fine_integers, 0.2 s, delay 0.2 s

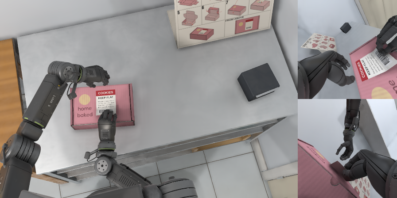R 444 -61 107, 79 -24 -57, 57 -6 82, 0, tips 12 35 104, 17 43 106, 4 43 105, -10 40 101, -23 40 92. L 555 -60 138, 0 -2 -100, -6 100 -2, 27, tips 13 -20 104, 17 -59 105, 4 -59 105, -11 -59 102, -23 -61 92. Base. Camera 80 -141 1402, 28 -7 -96, -23 -97 0
44400,-6102,10734,17325,14363,6488,0,1249,3508,10371,1710,4278,10565,350,4318,10483,-975,4047,10108,-2303,3961,9167,55471,-5976,13838,896,-31385,244,2677,1257,-1974,10422,1728,-5930,10487,361,-5892,10526,-1065,-5939,10241,-2314,-6135,9204,0,0,0

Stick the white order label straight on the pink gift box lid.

44405,-6145,10702,17343,14360,6485,0,1065,5173,9643,1630,3003,10075,367,3819,10221,-934,3780,9960,-2303,3957,9167,53710,-6626,10999,-199,-31439,273,2680,1250,-1985,10422,1806,-6009,10571,364,-5850,10513,-1060,-5901,10236,-2308,-6152,9204,-4,-12,-1
